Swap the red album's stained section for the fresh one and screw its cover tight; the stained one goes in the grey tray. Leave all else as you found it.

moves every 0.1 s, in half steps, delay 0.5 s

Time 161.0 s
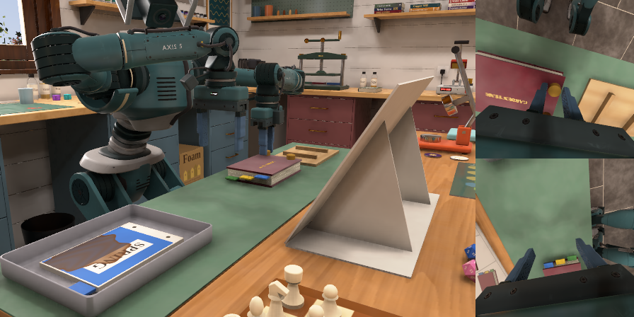C514 R492545459500600501415500552080e423499430 L520562524500600500540500592029e547516594

L498500499500482500500
L500500500500570500500
L500500500500610500500
L500500500500618500500e500492500
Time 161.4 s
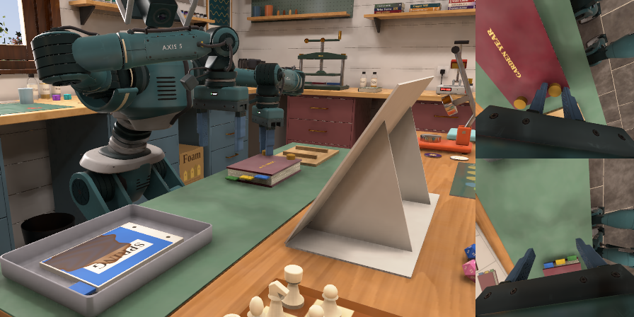C514 R492545459500600501415500552080e423499430 L520563524500600500454500589029e547516595

L500500500500618500496
L500500500500616500500
L500500500500616500500
L500500500500618500500
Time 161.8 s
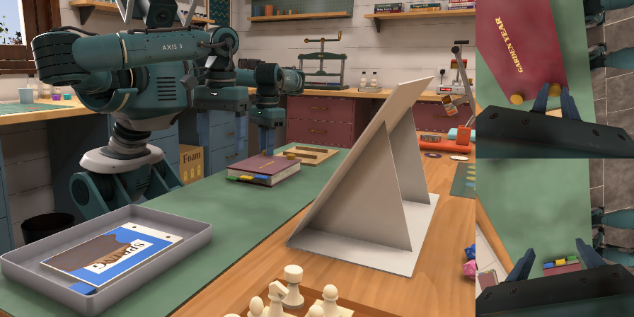C514 R492545459500600501415500552080e423499430 L520563524500600500459500591023e547516594

L500500500502618501500
L500500500503616499500e502494501
L500500500501616498500
L500500500500618500500
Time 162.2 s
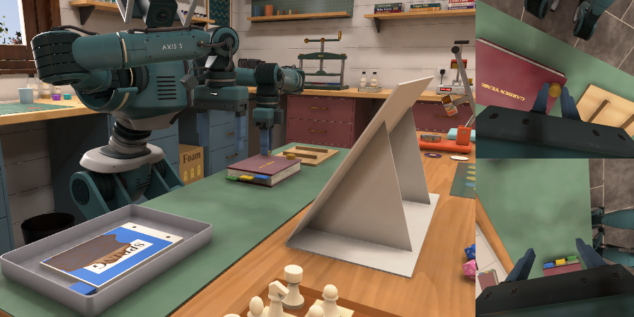C514 R492545459500600501415500552080e423499430 L520563524500600500546500589023e547515595

L500500500500618500500
L500500500500616500500e500494500
L500500500500616500500
L500500500500618500500
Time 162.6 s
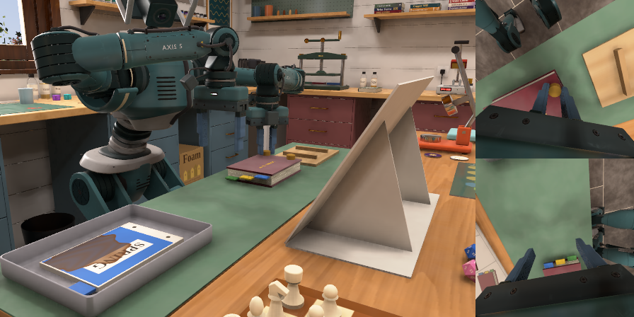C514 R492545459500600501415500552080e423499430 L520563524500600500598500521023e547515594

L500500500500618500500
L500500500501616498500e499494497
L500500500501616498500
L500500500500618500500
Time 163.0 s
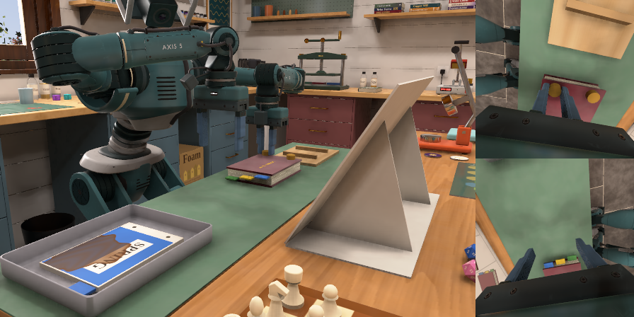C514 R492545459500600501415500552080e423499430 L520563524500600500577500437023e547514595

L500500500502618501500
L500500500502616501500
L500500500500616500500
L500500500500618500500e502492504
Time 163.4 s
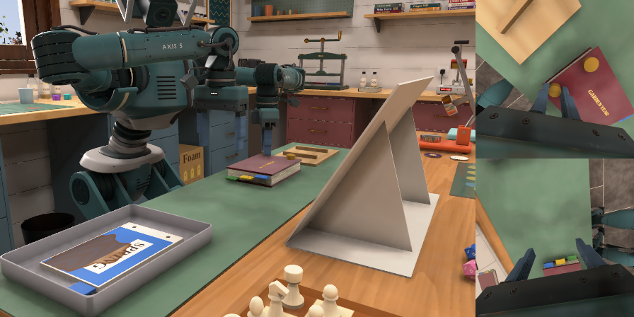C514 R492545459500600501415500552080e423498430 L520563524500600500499500400023e547514595

L500500500500618500500
L500500500500600500510
L500500500500518500506
L500500500500430500500
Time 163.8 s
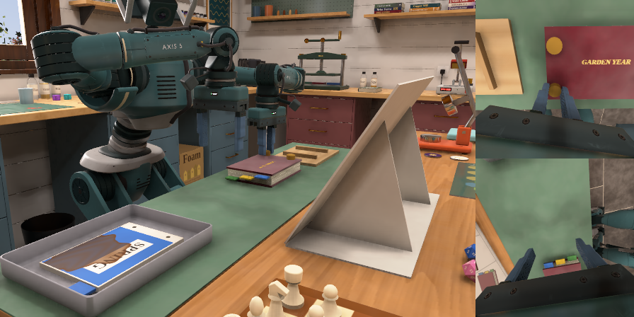C514 R492545459500600501415500552080e423498430 L520563524500600500422500438023e547514595

L500500500500390500500
L500500500500384500500e500494500
L500500500500382500500
L500500500500382500500
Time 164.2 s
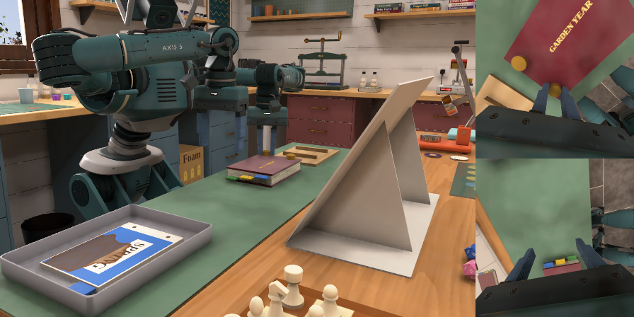C514 R492545459500600501415500552080e423499430 L520563524500600500400500502029e547513595

L500502500500382500500
L500500500500384500500
L500500500500384500500e500500500
L500500500500382500500
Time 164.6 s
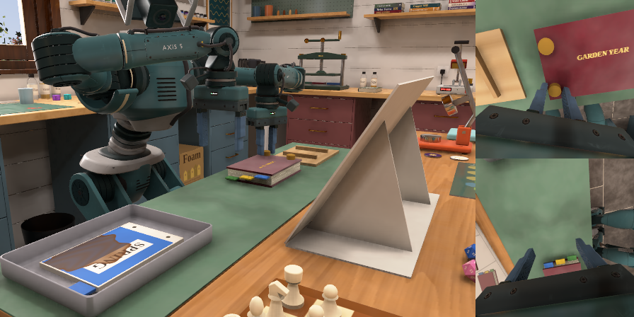C514 R492545459500600501415500552080e423499430 L520563524500600500425500433029e547513595

L500500500500382500500
L500500500500384500500e499498497
L500500500500384500500
L500500500500382500500
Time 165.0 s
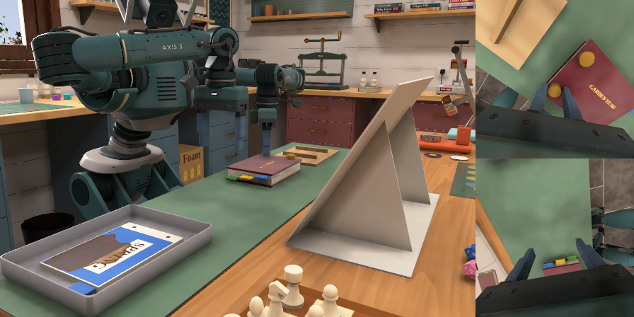C514 R492545459500600501415500552080e423499430 L520563524500600500505500400029e547514595

L499500502500382500500
L500500500500384500500
L500500500500384500500e500500500
L500500500500384500500
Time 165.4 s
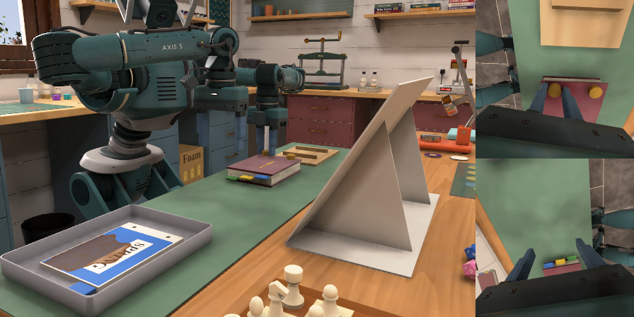C514 R492545459500600501415500552080e423499430 L520563524500600500581500441029e547514595

L500500500498384499500
L500500500498382499500e501500503
L500500500500382500500
L500500500500384500500
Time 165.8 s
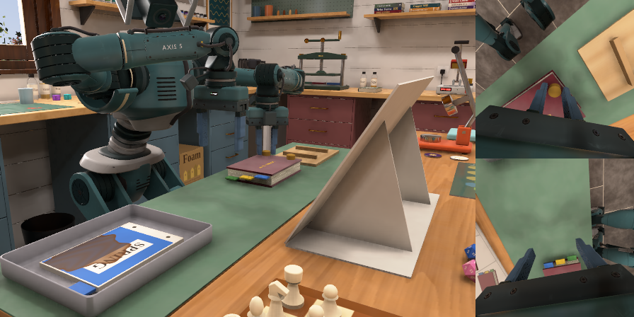C514 R492545459500600501415500552080e423499430 L520563524500600500596500527029e547515595

L500500500500384500500
L500500500499384502500e501500503
L500500500497382501500
L500500500500390500500
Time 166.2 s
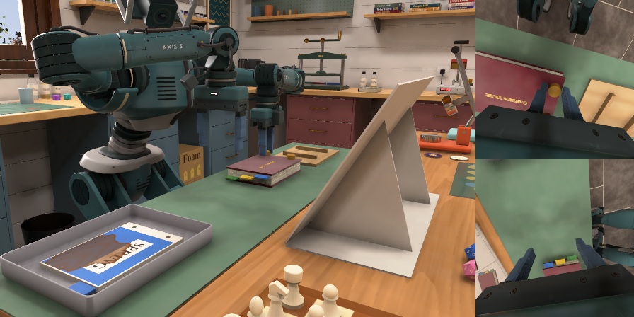C514 R492545459500600501415500552080e423499430 L520563524500600500540500592029e547515595

L500500500500432500500
L500500500
hold
L500500500500500500500
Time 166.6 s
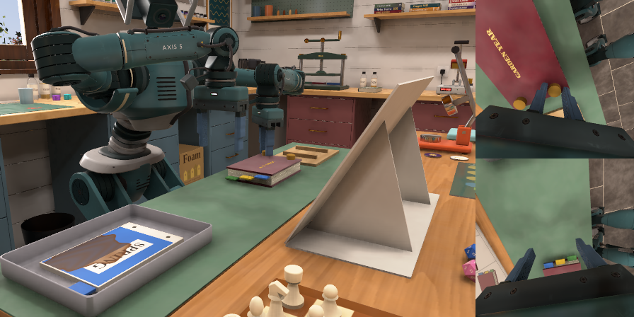C514 R492545459500600501415500552080e423499430 L520563524500600500454500589029e547516594

hold
L500500500500508500490
L500500500500550500500
L500500500500594500500
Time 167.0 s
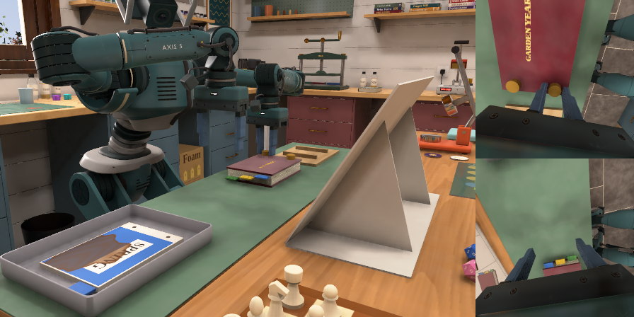C514 R492545459500600501415500552080e423499430 L520563524500600500422500563029e547517595

L500500500500614500500e499492497
L500500500501616498500
L500500500501616498500
L500500500502618501500
L499500502502618501500
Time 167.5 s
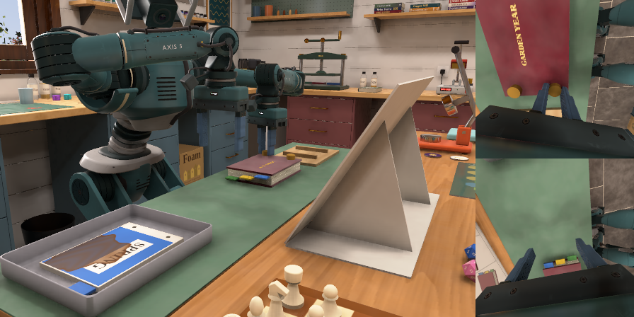C514 R492545459500600501415500552080e423499430 L520563524500600500441500581023e547517595

L499500502503616499500e502492501
L499500502501616498500
L500500500501618498500
L500500500503618499500
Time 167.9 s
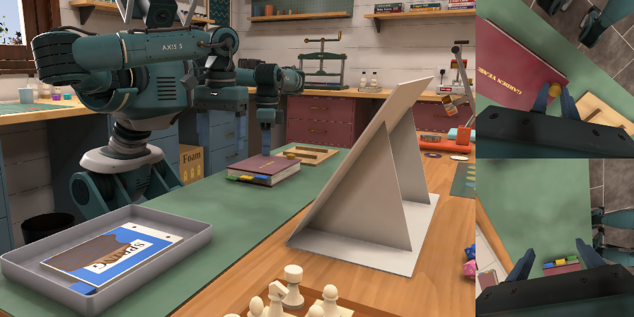C514 R492545459500600501415500552080e423499430 L520563524500600499525500597023e547516595

L500500500503616499500e499494497
L502500501500616500500
L502500501500616500500
L502500501500616500500
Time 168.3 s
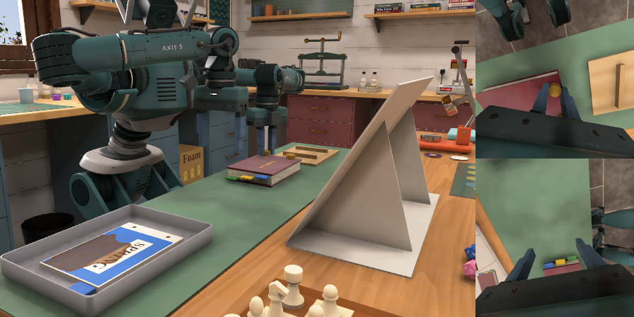C514 R492545459500600501415500552080e423499430 L520563524500600500591500541023e547515595

L500500500500618500500
L500500500500618500500e499492497
L500500500501618498500
L500500500501616498500
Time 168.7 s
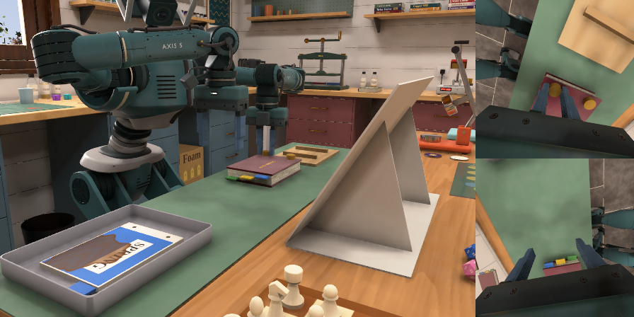C514 R492545459500600501415500552080e423498430 L520563524500600500589500455023e547514595

L500500500500616500500
L501500498502616501500
L501500498502618501500
L500500500500618500500
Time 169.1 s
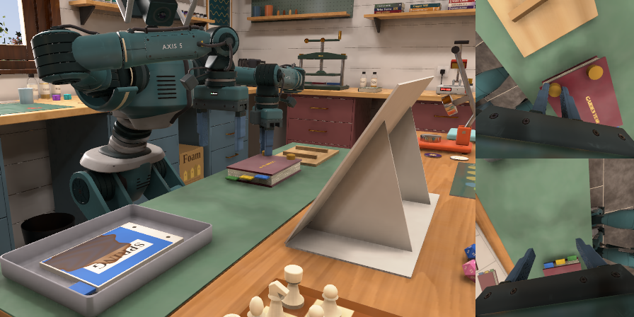C514 R492545459500600501415500552080e423498430 L520563524500600500521500402023e547514595

L500500500500618500500e502494504
L500500500500618500500
L500500500500600500510
L498500499500518500506
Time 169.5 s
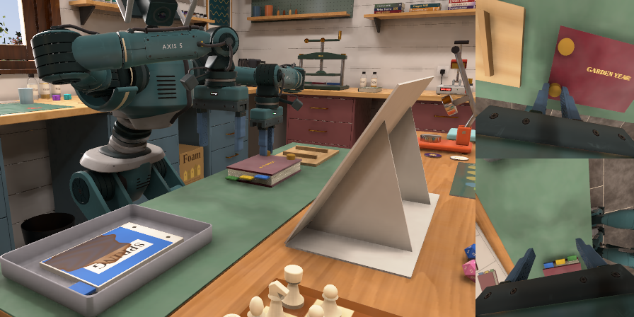C514 R492545459500600501415500552080e423498430 L520563524500600500429500430023e547514595

L498500499500430500500
L500500500500390500500e500494500
L502500501500382500500
L500500500498382499500
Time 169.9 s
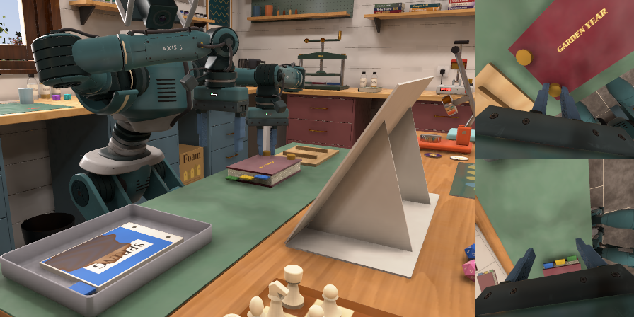C514 R492545459500600501415500552080e423500430 L520563524500600500400500499023e547513595

L500502500498382499500
L500500500500382500500
L500500500500382500500e499498497
L500500500500382500500
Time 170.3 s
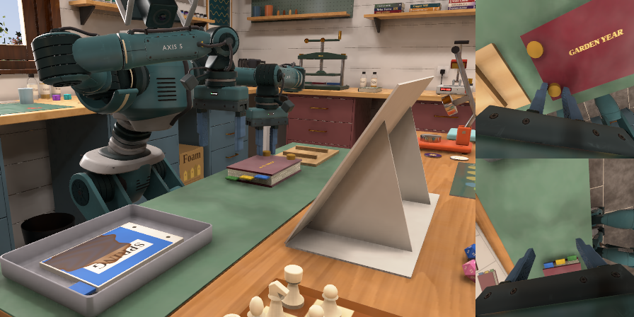C514 R492545459500600501415500552080e423499430 L520563524500600500413500451029e547513595

L500500500500382500500
L500502500500382500500
L500500500500382500500e499498497
L500500500498382499500
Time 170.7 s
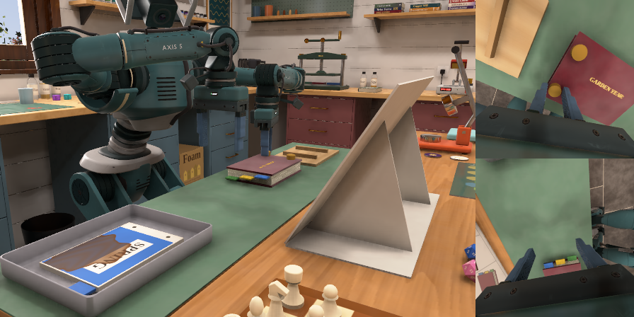C514 R492545459500600501415500552080e423499430 L520563524500600500484500401029e547514595

L500500500498382499500
L500500500499382502500
L500500500499382502500e501500503
L500500500500382500500
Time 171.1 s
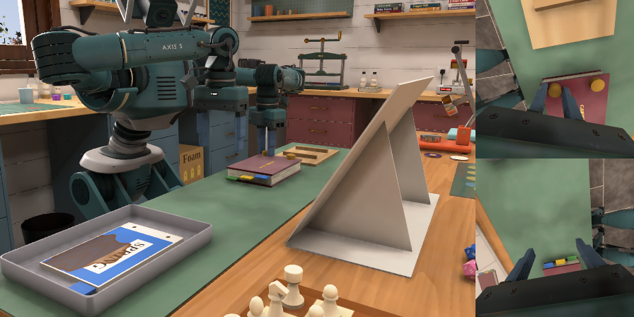C514 R492545459500600501415500552080e423499430 L520563524500600500567500426029e547515595

L500500500500384500500
L500500500500382500500
L500500500500382500500e500502500
L500500500500382500500
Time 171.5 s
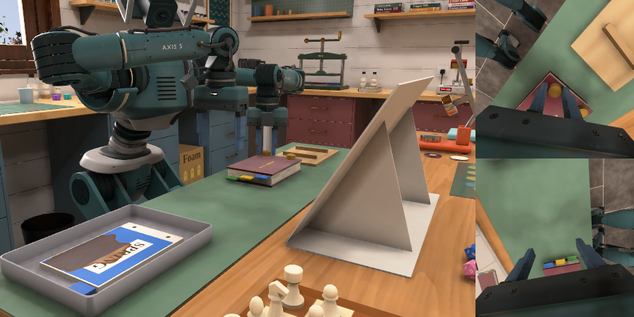C514 R492545459500600501415500552080e423499430 L520563524500600500600500507029e547515595

L500500500498390499500
L500500500498432499500
hold
hold
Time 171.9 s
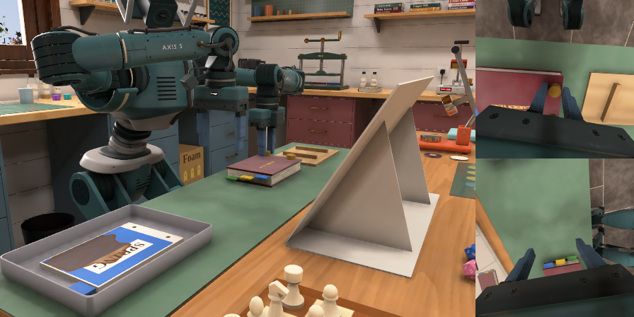C514 R492545459500600501415500552080e423499430 L520563524500600500557500582029e547516595

hold
L500500500502550501489e502490501
L500500500502600501500
L500500500500616500500
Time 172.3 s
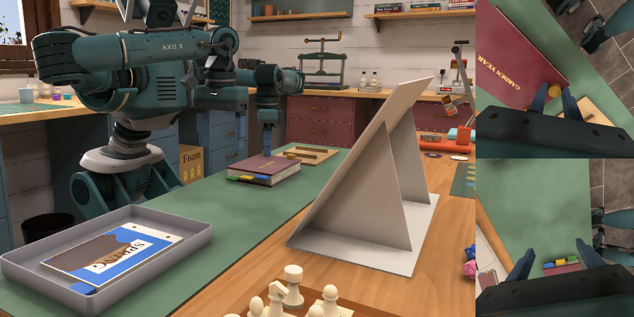C514 R492545459500600501415500552080e423499430 L520563524500600500496500600029e547516595

L500500500500618500500
L500500500500618500500
L500502500500618500494e501494503
L500502500500618500500
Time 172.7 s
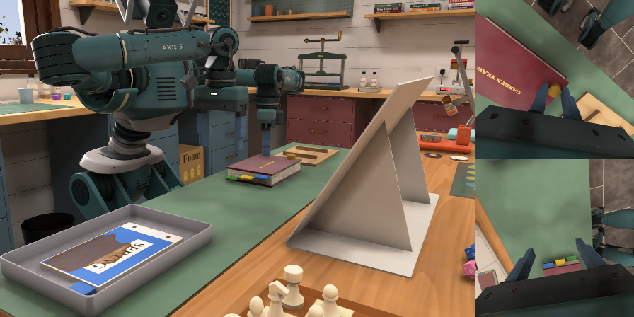C514 R492545459500600501415500552080e423499430 L520563524500600500522500597024e547516595

L500502500500618500500
L500504500501618498500
L500504500501618498500
L500504500503618499500
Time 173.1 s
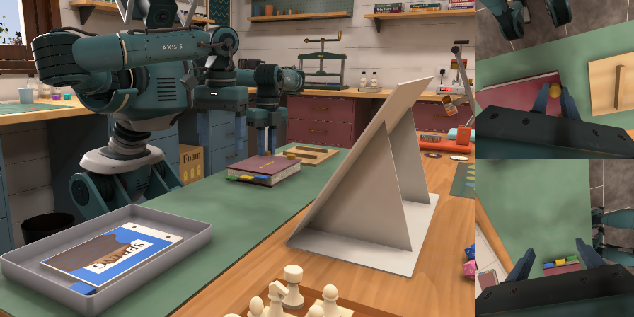C514 R492545459500600501415500552080e423499430 L520563524500600500590500543023e547516595

L500504500502614501500e499494497
L500504500500598500500
L500504500500582500500
L500504500500576500500
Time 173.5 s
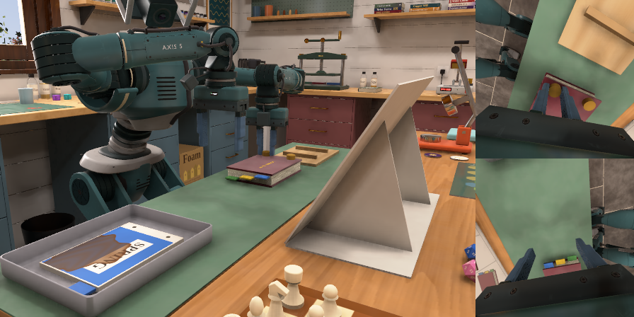C514 R492545459500600501415500552080e423499430 L520563524500600500590500456023e547515595

L500504500500574500500
L500504500500574500500
L500504500500570500500
L500500500500484500500
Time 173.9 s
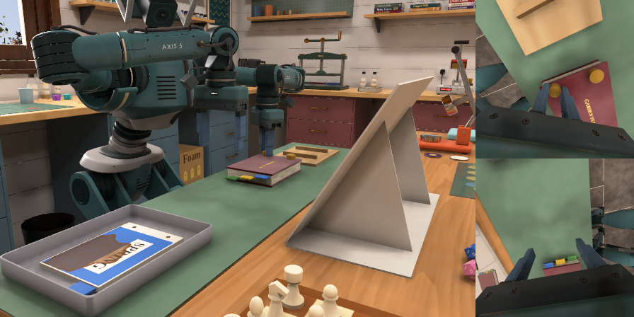C514 R492545459500600501415500552080e423498430 L520563524500600500532500405023e547514595

hold
hold
hold
hold
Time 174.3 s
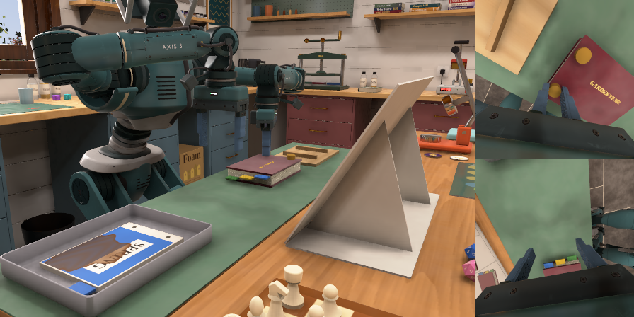C514 R492545459500600501415500552080e423499430 L520563524500600499476499403023e547514595

L500502500500518500500
L500504500500534500500
L500504500500526500500
hold
hold
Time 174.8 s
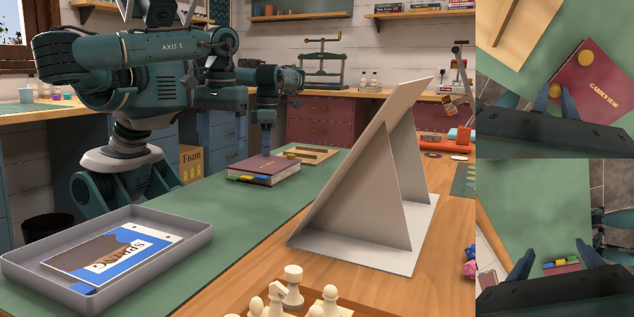C514 R492545459500600501415500552080e423499430 L520563524500600500489500401023e547515595

L500502500500502500515
L500496500
L500476500
L501450503
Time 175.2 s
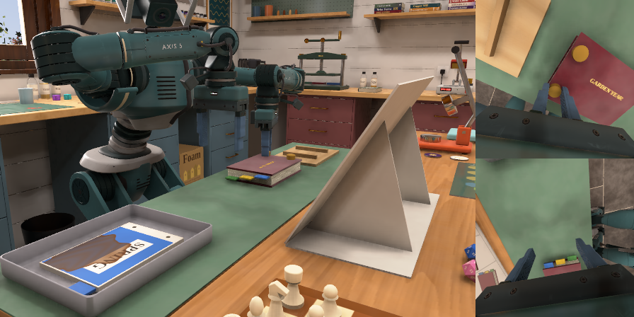C514 R492545459500600501415500552080e423498430 L520563524500600499475499403023e547515595

L508428513
L517418528502500501540e502452525
L522426536502500501540
L523442539500500500533e500460540
